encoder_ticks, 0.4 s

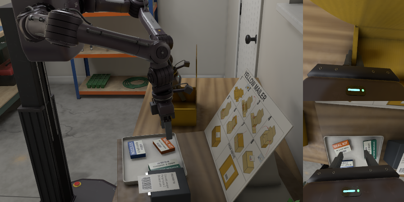R joints 105 51 -126 86 -63 10 -73, 536 -343 122, 6 2 -100, 30 -95 0, 67. L joints 80 28 -110 85 -50 -28 -37, 575 114 29, 42 1 -91, -1 -100 -1, 10. Torso joints 830. Base. Camera 640 -1331 728, -14 89 -44, 99 12 -5
3243,2630,620,3024,1326,2159,1221,67,2961,2362,791,3020,1477,1731,1626,10,830,0,0,2048

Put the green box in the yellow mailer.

3149,2602,630,2823,1296,2218,1024,71,2954,2357,783,3018,1492,1710,1627,9,834,0,0,2048
